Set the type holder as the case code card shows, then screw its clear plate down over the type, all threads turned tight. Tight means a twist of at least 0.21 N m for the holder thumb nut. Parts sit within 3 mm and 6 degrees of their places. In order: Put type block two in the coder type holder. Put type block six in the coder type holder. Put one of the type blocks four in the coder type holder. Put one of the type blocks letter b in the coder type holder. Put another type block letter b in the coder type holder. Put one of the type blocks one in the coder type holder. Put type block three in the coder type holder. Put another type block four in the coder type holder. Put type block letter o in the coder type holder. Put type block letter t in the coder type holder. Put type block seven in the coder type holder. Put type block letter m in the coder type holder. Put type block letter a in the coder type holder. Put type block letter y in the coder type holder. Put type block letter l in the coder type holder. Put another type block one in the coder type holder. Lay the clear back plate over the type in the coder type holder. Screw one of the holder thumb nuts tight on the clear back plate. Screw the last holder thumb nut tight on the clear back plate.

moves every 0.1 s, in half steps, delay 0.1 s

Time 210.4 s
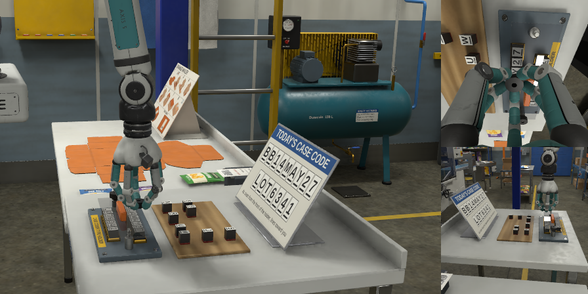C514 R459612595500600501417500556024t500480646i518494645m511516645r488516646l481494645e432450593

R487510428498472499500
R493520459497484501500
R497520484497492501500
R498510495
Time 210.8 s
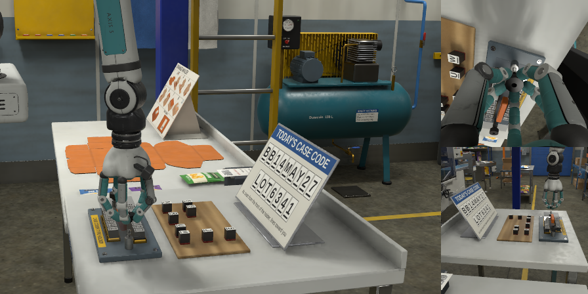C514 R456614579500600500407500538024t500480646i518494645m511516645r488516646l481494645e433452582

Rm494489494l512503493
hold
hold
hold
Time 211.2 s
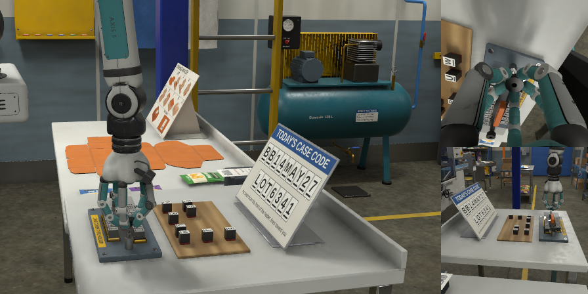C514 R456615578500600500407500537024t500480646i518494645m511516645r488516646l482494645e434453582

hold
R499500502
hold
hold
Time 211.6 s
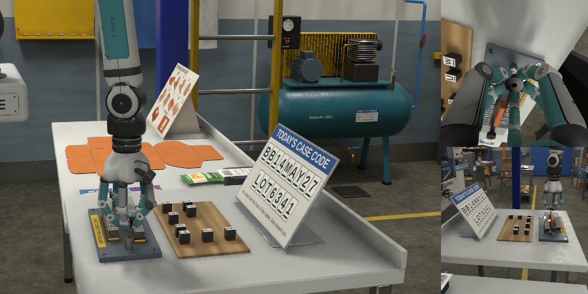C514 R456615579500600500407500537024t500480646i518494645m511516645r488516646l482494645e434453582

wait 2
R499500502i487504493m495488494r506489494
R501504503
R499506502
R498508499
R498508499
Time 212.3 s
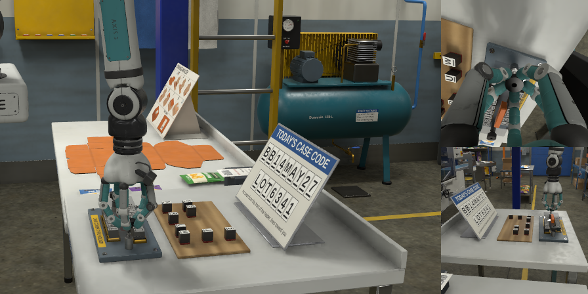C514 R456616579500600500407500537024t500479646i518494645m512516645r488516646l482494645e435454582

R498510499
R498510499
R498508499
hold
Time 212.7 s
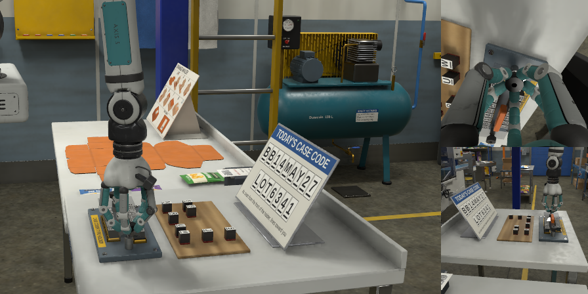C514 R456619579500600500407500537024t500479646i518493645m512516645r488516646l482494645e437456582

hold
hold
R498500499503524499500t500513494i483506490m491486491r508486492l515505492
R498500499503550499500t500513493i482506489m491485490r509485491l516505491
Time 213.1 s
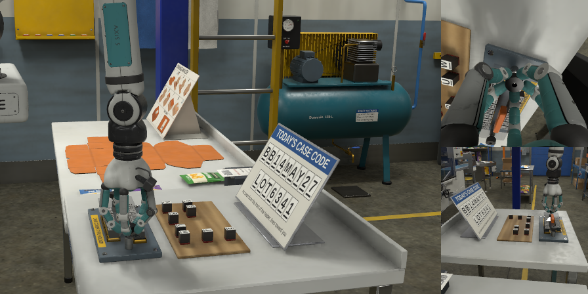C514 R456619579500600500408500538024t500479646i519493645m512515645r488516646l482494644e438456582

R497500501500574500500i482507489
R497500501500592500500t500513493l517504491
R497500501500600500500
R498500499500602500500
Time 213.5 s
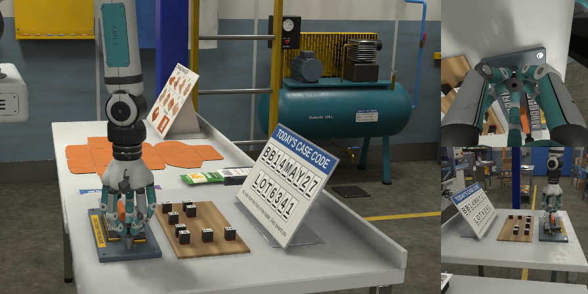C514 R456619579501600500444500583023t500480646i518493645m512515645r489516646l482494645e438456582

R498500499500600500500
R498500499500600500500
R498500499500600500500
R498500499502602501500i483508489m490486491r507484491l518503490
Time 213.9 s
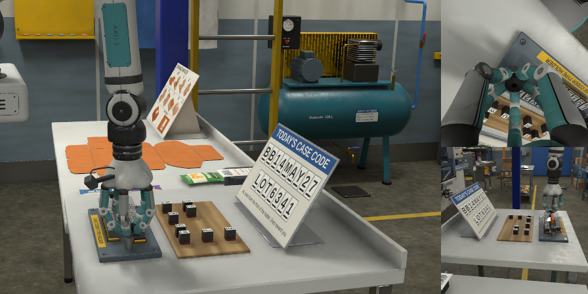C514 R456619579501600500515500599023t500480646i518493645m512515645r489516646l482494645e438456582

R498500499502604501500
R498500499500606500500
R498500499500606500500
R498500499500608500500
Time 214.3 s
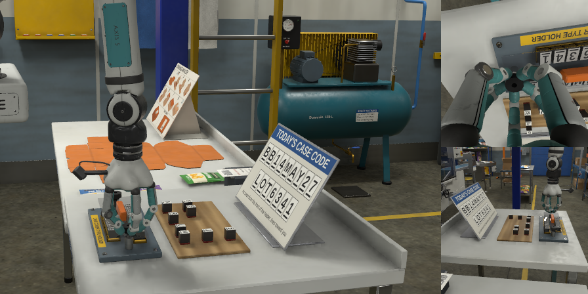C514 R456619579500600500579500561023t500480646i518494645m511516645r488516646l482493645e438456582

R498500499500606500500
R498500499500606500500
R498500499502608501500
R498500499503610499500
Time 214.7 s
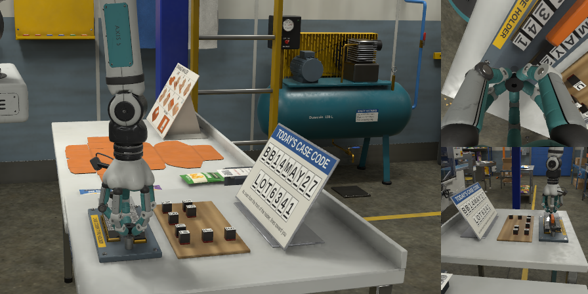C514 R456619579500600499599500486023t500480646i518494645m511516645r488516646l482493645e438456582

R496500499500610500500m492485491l517505490
R497500501500610500500
R497500501500612500500
R496500499500610500500
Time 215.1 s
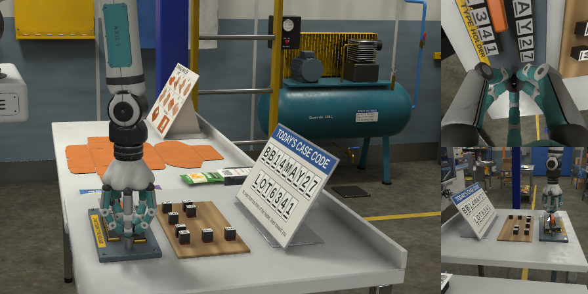C514 R456619579500600500557500418024t500480646i518494645m511516645r488516646l482494645e438456582

R498500499500610500500
R498500499500610500500
R498500499501610498500
R497500501501610498500
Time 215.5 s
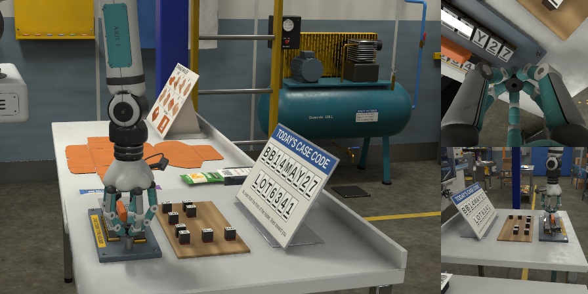C514 R456619579499600500480500402024t500480646i518494645m511516645r488516646l482494645e438457582

R497500501500608500500
R498500499500606500500
R497500501500604500500
R497500501500604500500
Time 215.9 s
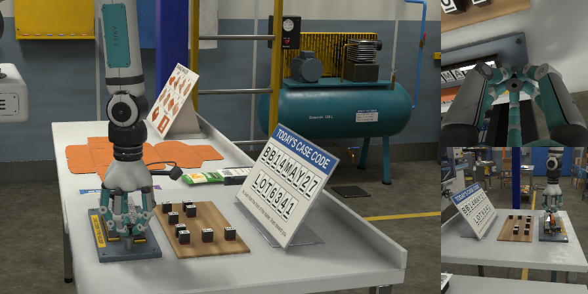C514 R456619579500600501416500446024t500480646i518494645m511516645r488516646l482494645e438457581

R498500499500578500500m492484490
R498500499500536500500
hold
hold
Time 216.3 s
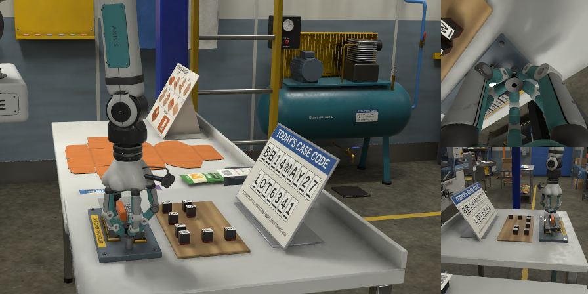C514 R456619579500600501401500489024t500480646i518494645m511516645r488516646l482494645e438457581

Rt500509495i488505493m494489493r506489494l513503493
R497500501498496499500t500503498i496501498m498497498r502497498l504501498
R497500501498494499500t500499500i501500500m501500500r500501500l499500500
R498500499500492500500
R498500499500474500500m501500500r499500500l499500500
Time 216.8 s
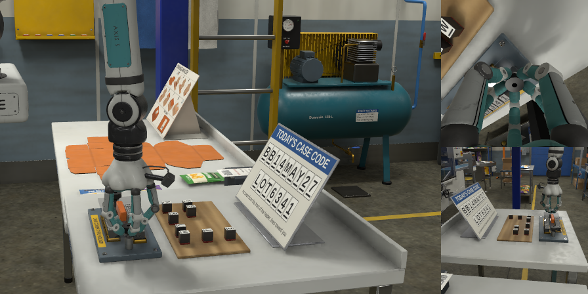C514 R456619579500600500401500486026t500479646i520493645m512517646r488517646l481493645e438456582

R498500499500450500500t500499500i500500499m500501500r499501500l499500500
R498500499500424500500t500497500i502499500m502502500r498502500l497499500
R498498499500404500500i502498500
R498498499500394500500
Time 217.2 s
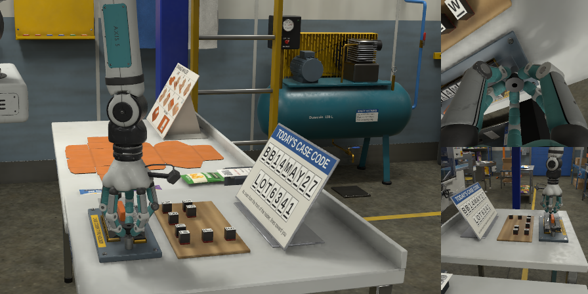C514 R456620579500600500412500453029t500477646i521494645m513519646r487518646l479493645e438457582

R498498499500392500500l500501500
R498498499500392500500i501500500m501501500r499502500l499500500
R498498499502392501500t500499500i502500501m501502500l499500501
R498498499502392501500l498499501
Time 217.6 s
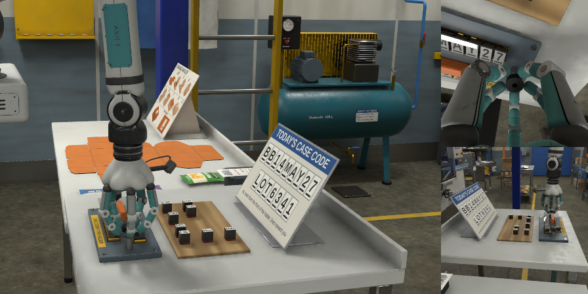C514 R456619579500600500471500404033t500475646i522492645m514519646r486520646l477493645e438456582

R499498497500388500500i502500501
R498498499500390500500m501501501
R498498499500392500500l499500501
R498498499500392500500
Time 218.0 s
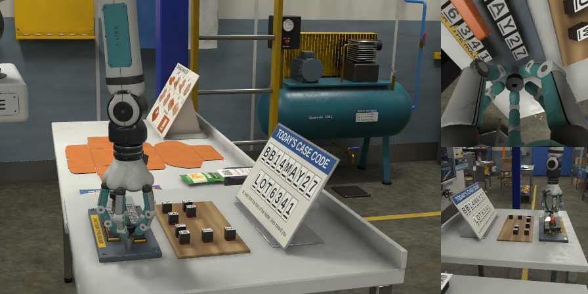C514 R456619579499600500549500413036t500474646i524492646m515521646r485521646l476492646e438456582

R498498499500392500500
R498498499500392500500
R498498499500392500500
R498498499500392500500
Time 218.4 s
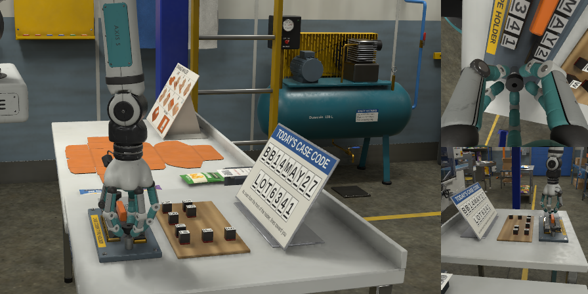C514 R456619579500600500597500475037t500474646i525492646m516522647r485521646l475492647e438456582

R498498499500394500500
R498498499500396500500
R498498499500398500500
R498498499500398500500
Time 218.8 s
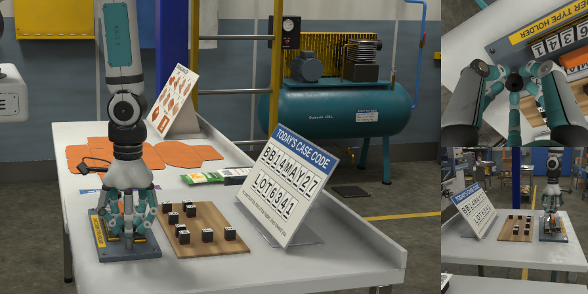C514 R456619579500600500586500551037t500474646i525492646m516522647r485521646l475492647e438456582

R498498499500396500500
R498498499500396500500
R499498497500396500500
R499498497500398500500
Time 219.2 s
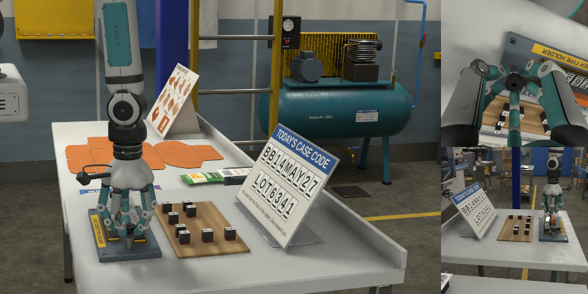C514 R456619579500600500526500597037t500474646i525492646m516522647r485521646l475492647e438456582

R498498499500398500500
R498498499500396500500
R498498499500396500500
R498498499500398500500
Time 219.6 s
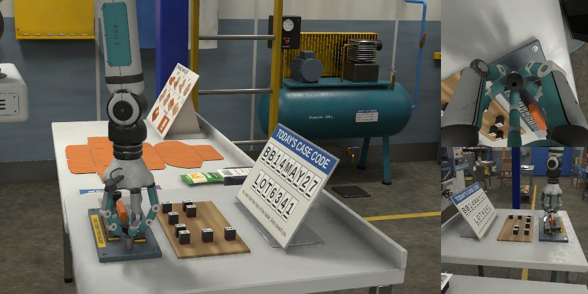C514 R456619579500600500452500587037t500474646i525492646m516522647r485521646l475492647e437456582

R498498499500408500500
R498500499500444500500
R498500499501480498500
hold
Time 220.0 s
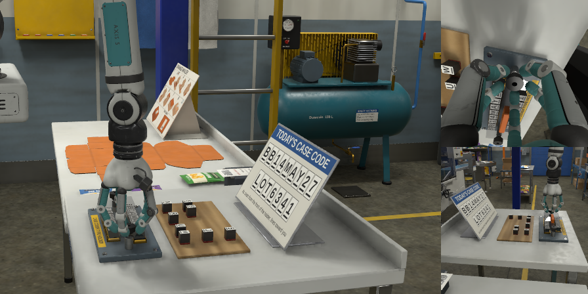C514 R456619579500600500410500543037t500474646i525492646m516522647r485521646l475492647e437456582

hold
hold
R498498499500502500500t500501501i499500501m498498500r501499501l503501500
R498498499500504500500t500504501i496501501m497496500r503496501l505502500
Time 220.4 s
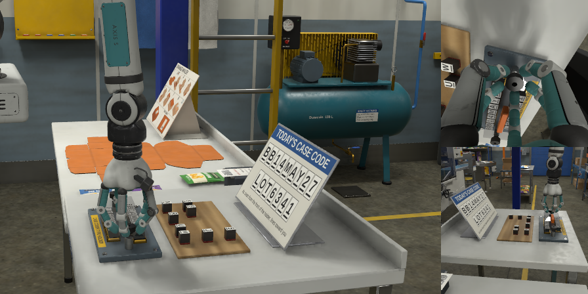C514 R456619579501600500409500542036t500474646i525492646m516522647r485521646l475492647e437456582

R498498499500504500500t500505500i495501500m497496500r503496500l505502500
R498498499500508500500t500506500i494502500m497495500r503495500l505501500
R498498499500526500500t500504498i494502497m496495497r504495497l506502497
R498500499500550500500t500508496i489504494m493490494r507490494l511503494
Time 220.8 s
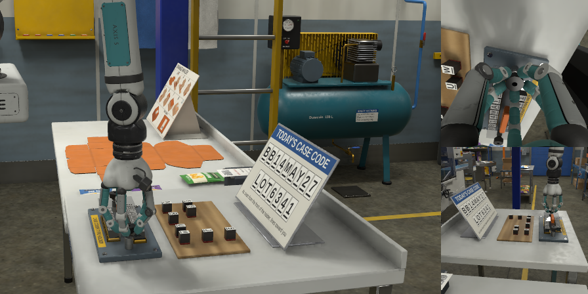C514 R456619579500600500412500547027t500479647i520493647m513518647r488517647l480494647e437456582

R498500499500574500500t500512493i484505490m490487490r510486490l516505490
R498498499500590500500t500512493i484506490m490486490
R496498499500598500500t500513493i482506489m489485490r510485490l517505490
R496496499500600500500t500513493m489485490r510484490
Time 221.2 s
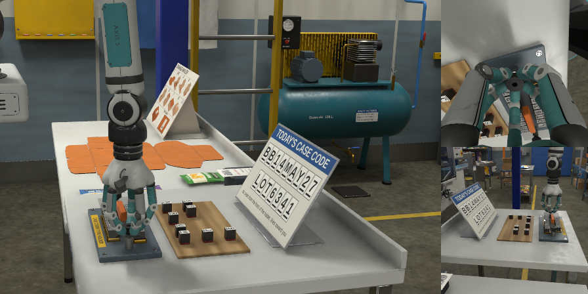C514 R456619579500600500452500588024t500480646i519494646m512516646r489516646l482494645e438456582

R496496499500600500500l517506490
R496496499500602500500m490484490
R496496499500604500500
R498496499500606500500
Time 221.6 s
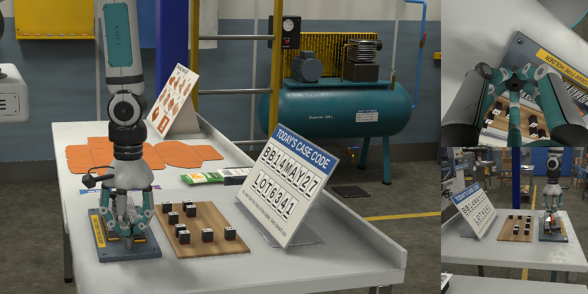C514 R456619579500600499525501597023t500480646i519494646m511516646r489516646l482494646e438456582

R497496501500606500500
R496496501501604498500
R496496499501604498500
R497496501502604501500
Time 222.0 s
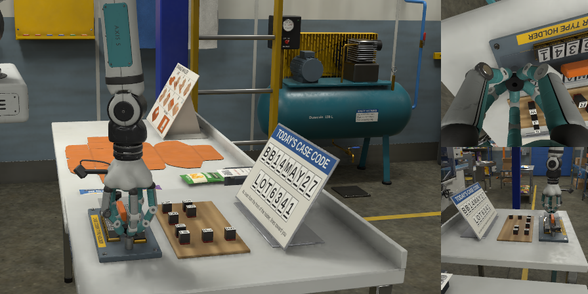C514 R456619579500600499585500552023t500480646i519494646m512516646r489516646l482494646e438456582

R497496501502606501500
R497496501500606500500
R497496501500608500500
R497496501500610500500
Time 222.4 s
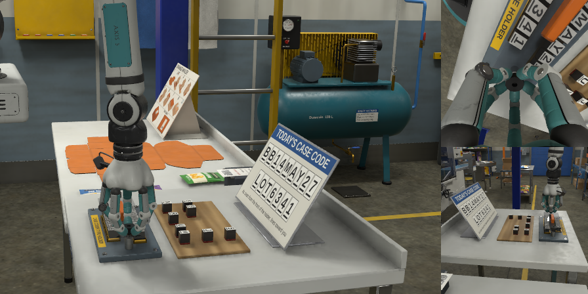C514 R456619579500600500597500476023t500480646i518494646m511516646r489516646l482494646e438456582

R497496501500610500500
R497496501500608500500
R498496499500610500500
R498496499500610500500
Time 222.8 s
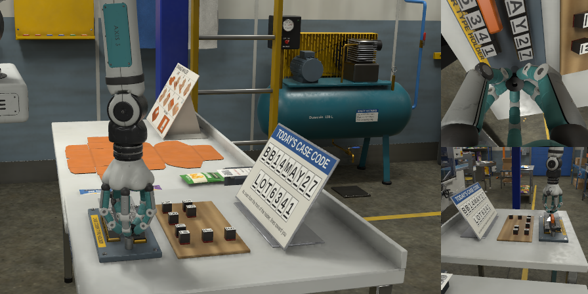C514 R456619579499600500550500413023t500480646i519494646m512516646r489516646l482494646e438456582

R499496502501610498500
R500496500501610498500
R500496500500610500500m491483489r509484489
R500496500500608500500
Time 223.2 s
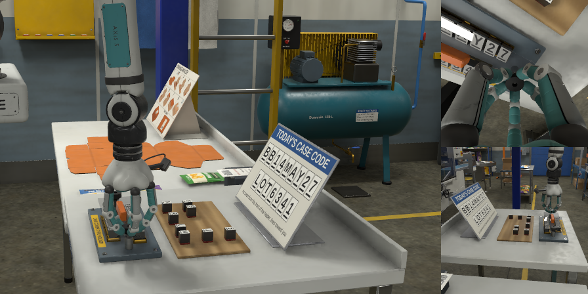C514 R456619579500600500470500404023t500480646i519494646m512516646r489515646l482494646e438456582

R498496499500606500500
R498496499501606498500
R498496499501606498500
R498496499500602500500
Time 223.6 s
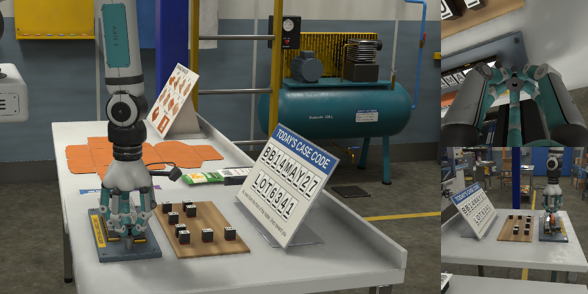C514 R456619579500600500411500454023t500480646i519493646m512516646r489515646l482494645e438456582

R498496499500572500500
R498496499500532500500
hold
hold
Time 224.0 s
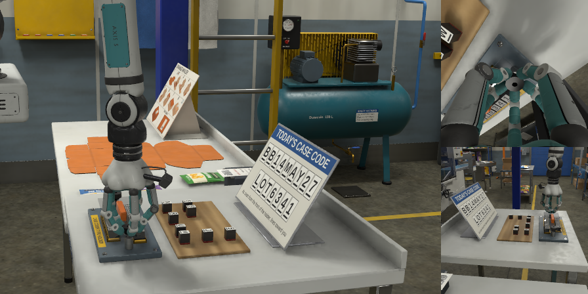C514 R456619579500600500400500495023t500480646i519493646m512516646r489515646l482494645e438456582

hold
hold
Rt500514492i482507489r508484490l516506491
R499494497
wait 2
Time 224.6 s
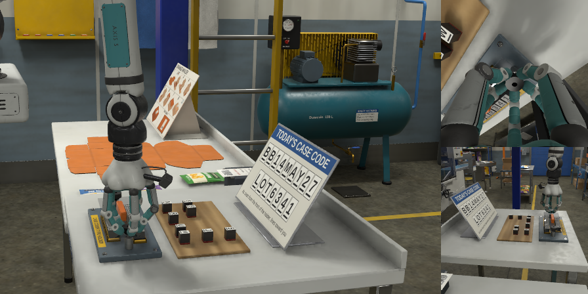C514 R456619579500600500400500495023t500480646i519494646m512516646r489515646l482494646e438456582

Rt500509495i488504493m494489493r506489493l511504494
R499494497500498500500t500502499i497501499m498497499r501497499l503501499
R499494497500496500500t500499500i501500500m501500500r500501500l499500500
R498496499500490500500m501500500
R498496499500472500500t500500499m501500499r500500499l500500499
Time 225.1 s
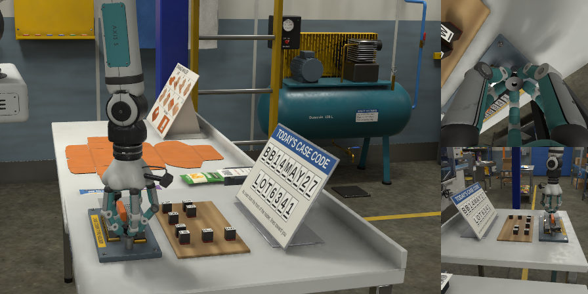C514 R456619579500600500400500492027t500478646i520493646m512518647r488517647l480493647e438456581

R498496499500450500500t500499499i501500499m501500499r500500499l500500499
R498498499500426500500t500497500i503498500m502502500r498503500l497499500
R496500499500406500500i503498500m502502500r498503500
R496500499500398500500m501502500l498500500
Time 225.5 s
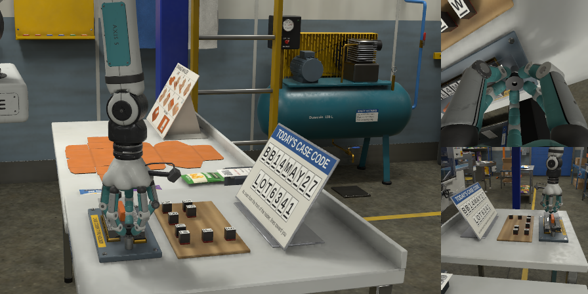C514 R456619579500600500413500451031t500476646i522493646m514519646r487518646l478492646e437456582

R498498499500396500500r499502500l498500500
R498498499500394500500t500499500i501500500m501501500r499502500l498500500
R498498499500392500500i501500500
R498498499500392500500t500499500m501501500
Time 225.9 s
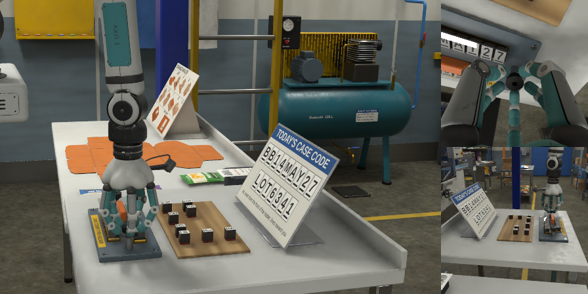C514 R456619579500600500473500404035t500475646i524492646m515520646r485521646l476492646e437456582

R498498499500390500500m500501501
R498498499500390500500i501500501
R498498499500390500500l499500500
R498498499500390500500
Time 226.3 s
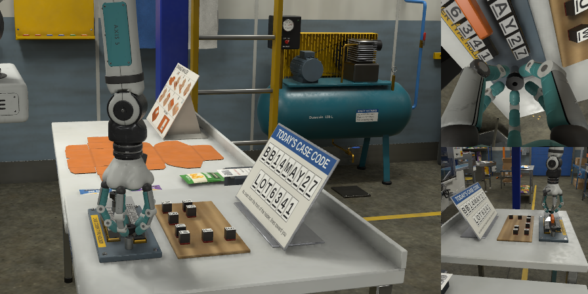C514 R456619579500600500552500414036t500474646i525492647m516521647r485521646l475492646e437456582

R498500499500390500500
R498500499500390500500
R499498497500390500500
R499498497500392500500
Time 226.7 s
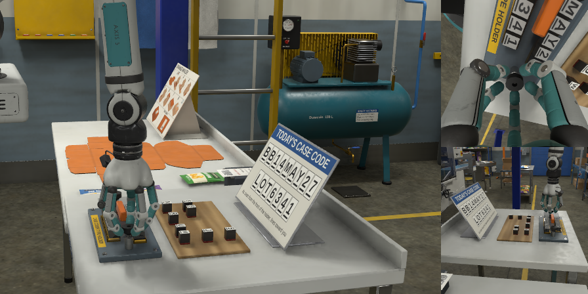C514 R456619579500600500598500479036t500474646i525492647m515521647r485521646l475492646e437456582

R498498499500394500500
R498498499500394500500
R498498499500394500500
R498498499500396500500
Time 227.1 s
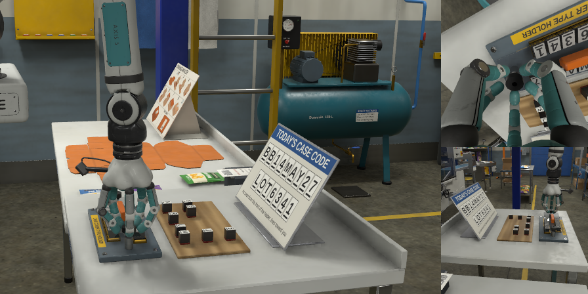C514 R456619579500600500583500555036t500474646i525492647m515521647r485521646l475492646e437456582

R498500499500396500500
R498500499500396500500
R498498499500396500500
R498498499500398500500
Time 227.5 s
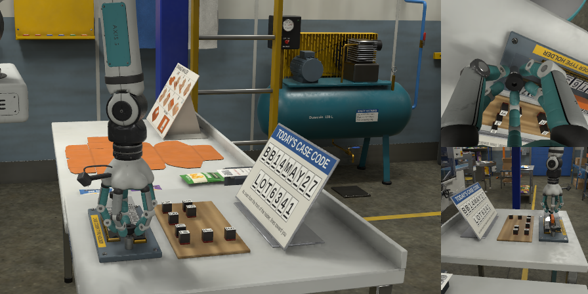C514 R456619579500600500521500598036t500474646i525492647m515521647r485521646l475492646e437456582

R498498499500400500500
R498498499500400500500
R498498499500400500500
R498498499501400498500
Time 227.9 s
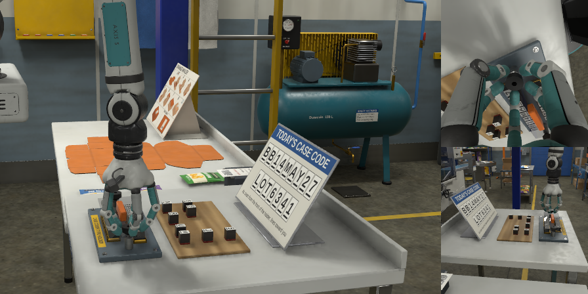C514 R456619579500600500449500586036t500474646i525492647m515521647r485521646l475492646e437456582

R498500499501400498500
R496500499500424500500
R498498499500464500500
hold
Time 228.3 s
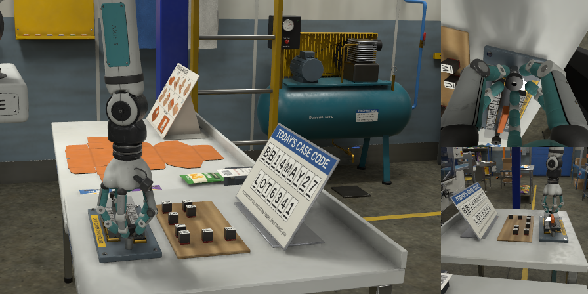C514 R456619579500600500409500541036t500474646i525492647m515521647r485521646l475492646e437456582

hold
hold
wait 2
R498502499
hold
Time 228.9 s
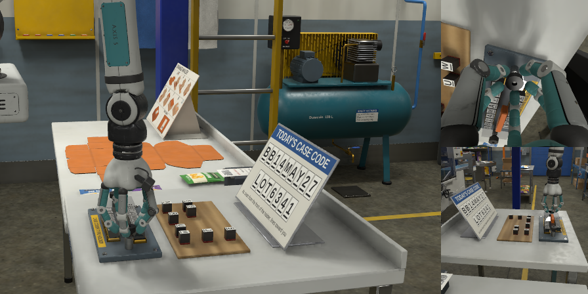C514 R456619579500600500408500540036t500474646i525492647m515521647r485521646l475492646e437456582

hold
Rt500499501i499501500m499499500r499501501
R496498499500502500500t500503501i495502500m497496500r501498501l503501501
R496498499500504500500t500504500i494502499m497495499r502497500l504501500
R498498499500504500500t500506500i494502500m497495500r503495500l505501500
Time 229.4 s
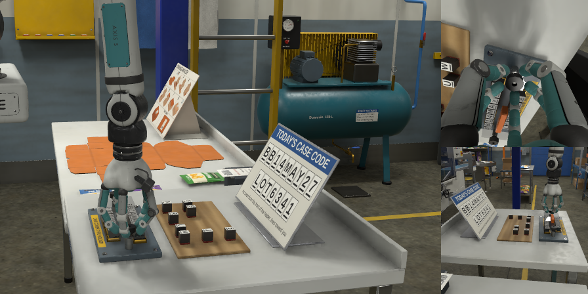C514 R456619579500600500409500540036t500474647i524492647m515520647r484521647l475492647e438456582

R499498497500508500500t500505500i496501500m498497500r503495500l505502500
R498498499500528500500t500503499i495501498m497497498r502497498l504501498
R498500499500550500500t500506496i490503494m494492494r505493495l509503495
R498500499500572500500t500508495i488504493m492490493r506492494l512503493
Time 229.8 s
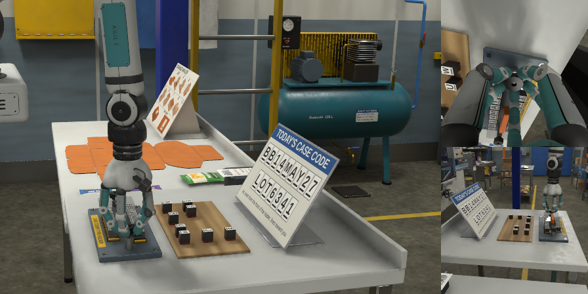C514 R456619579500600500413500550026t500479647i520494647m512516647r488517647l479494647e438456582

R498498499500590500500t500508495i488505492m492490493r506492494l513503493
R498498499500600500500t500509495i486505492m491489492r507491494l515503492
R498498499500602500500t500510495i484505491m490487491r508489493l517503491
R498496499500602500500t500512493i482505489m489485489r510487491l519504489
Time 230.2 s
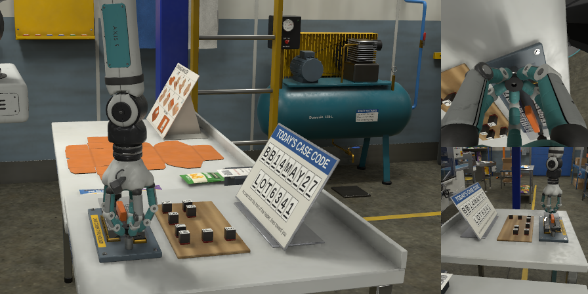C514 R456619579500600500459500591023t500480645i519494646m511515646r488516645l480494646e438457582

R498496499500600500500
R498496499500600500500
R498496499500604500500t500511494r510488492l519503490
R498496499500606500500
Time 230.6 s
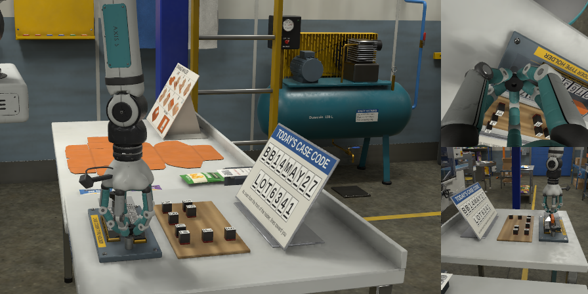C514 R456619579500600500532500595023t500480645i518495646m511515645r488515645l480494646e438457582

R498496499500606500500
R496496499500606500500
R496496499500606500500
R496496499500606500500
